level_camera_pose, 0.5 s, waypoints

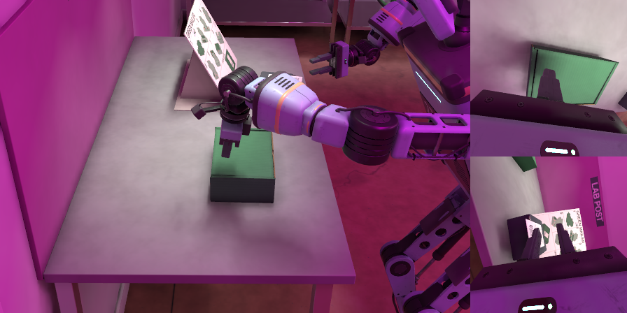R 270 759 1739, -90 7 -43, -8 -100 0, 30. L -10 752 1195, -13 97 21, 6 -21 98, 0. Base. Camera 888, 1 54 84, 100 -2 0
R568690685410507457492400500030 L497688549487597521506479598000 B500500500

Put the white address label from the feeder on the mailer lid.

R561703686410502457498400499026
